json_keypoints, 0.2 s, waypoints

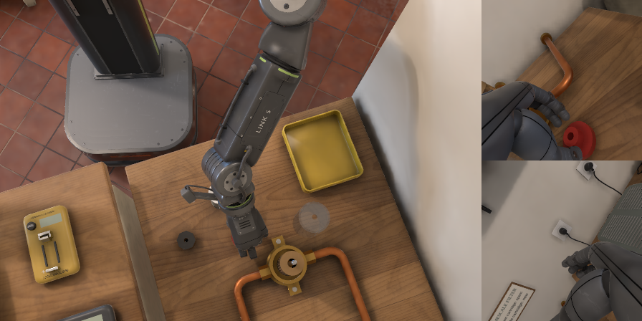R 495 12 444, 39 92 -3, 86 -38 -35, 81, tips 13 -10 103, 18 89 104, 3 90 105, -11 90 102, -24 88 86. L 572 371 33, -1 2 -100, -95 -30 0, 33, tips 13 -17 104, 20 -62 105, 5 -62 105, -8 -34 52, -18 -33 47. Base. Camera 656 367 960, -25 1 -97, 4 100 0
{"right": {"points": [447.6, -98.1, 447.2, 452.0, 31.1, 461.8, 538.0, -7.0, 426.2], "thumb": [12.5, -10.3, 103.3], "index": [17.8, 89.0, 104.3], "middle": [3.3, 89.6, 105.3], "ring": [-10.6, 89.9, 102.2], "little": [-23.6, 87.9, 85.8]}, "left": {"points": [573.5, 368.2, 152.6, 546.9, 362.8, 32.8, 597.2, 378.9, 32.6], "thumb": [12.7, -16.9, 104.2], "index": [19.6, -62.1, 105.1], "middle": [5.2, -62.4, 104.8], "ring": [-8.3, -33.9, 51.8], "little": [-18.3, -32.9, 47.5]}, "base": [0.0, 0.0, 0.000]}

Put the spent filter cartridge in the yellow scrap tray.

{"right": {"points": [447.4, -98.2, 447.2, 451.7, 31.0, 461.9, 537.8, -7.0, 426.4]}, "left": {"points": [574.0, 373.0, 201.6, 541.5, 363.5, 81.4, 607.5, 385.2, 81.9], "thumb": [12.8, -8.0, 104.2], "index": [19.6, -70.2, 105.0], "middle": [5.2, -70.1, 105.3], "ring": [-8.3, -34.9, 54.8], "little": [-18.1, -32.8, 48.2]}, "base": [-0.1, 0.0, 0.000]}
